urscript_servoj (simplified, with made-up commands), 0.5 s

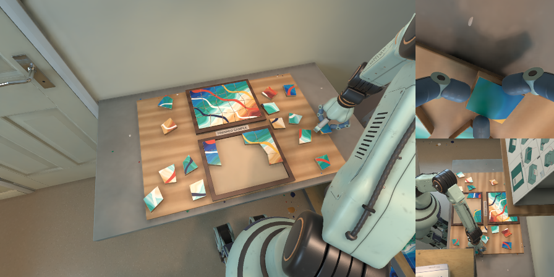R joints 44 37 103 10 34 134, 341 -353 30, 0 -1 -100, -100 10 0, 39, tips 0 -24 130, 27 11 133, -27 11 132. Torso joints 273. Base. Camera 37 194 685, 47 -11 -87, -23 -97 0
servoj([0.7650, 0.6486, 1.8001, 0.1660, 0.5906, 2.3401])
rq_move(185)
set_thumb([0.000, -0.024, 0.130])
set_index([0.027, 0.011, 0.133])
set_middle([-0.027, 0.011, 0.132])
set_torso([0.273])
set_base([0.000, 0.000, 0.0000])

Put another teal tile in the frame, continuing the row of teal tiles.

servoj([0.6904, 0.5095, 1.9286, 0.1577, 0.6028, 1.9255])
rq_move(211)
set_thumb([0.000, -0.024, 0.131])
set_index([0.017, 0.010, 0.128])
set_middle([-0.018, 0.010, 0.128])
